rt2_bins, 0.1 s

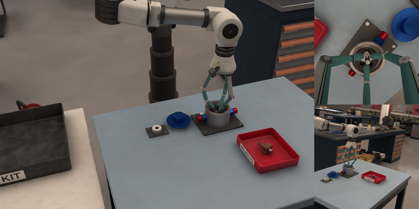R 591 -24 69, 0 -3 -100, -100 -9 0, 19, tips 0 -14 199, 14 9 199, -15 9 199. Camera 1407 -541 730, -78 28 -56, 36 93 -4

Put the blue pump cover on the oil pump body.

0 128 128 135 130 128 128 215 128 128 128 128 128 128 128 128 128
